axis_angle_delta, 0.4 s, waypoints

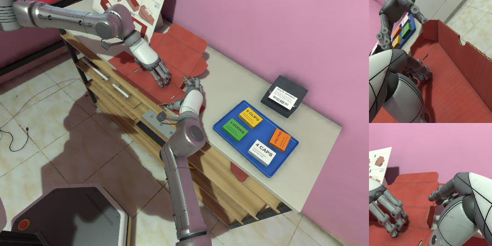R 652 -72 822, 28 75 -60, 90 2 44, 99, tips 9 -8 133, 25 106 137, 6 108 135, -12 109 131. L 671 82 777, 23 -4 -97, 0 100 -4, 98, tips 9 6 134, 25 -108 136, 7 -109 135, -11 -109 131. Base. Camera 280 -366 1372, 45 30 -84, 66 -75 9

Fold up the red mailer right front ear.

right position: 1.2 3.8 0.7; rotation: -0.36 0.27 -0.90 0.2; gripper: 9.6; thumb: 0.0 0.2 0.0; index: 0.0 0.4 -0.2; middle: 0.0 0.1 0.0; ring: 0.0 0.1 0.0
left position: -0.1 -0.1 -1.1; rotation: -0.83 0.56 -0.07 1.0; gripper: 8.3; thumb: 0.2 -1.2 0.2; index: 0.1 0.0 0.0; middle: 0.0 0.1 0.0; ring: 0.0 0.0 0.0
base: 0.0 0.0 0.0
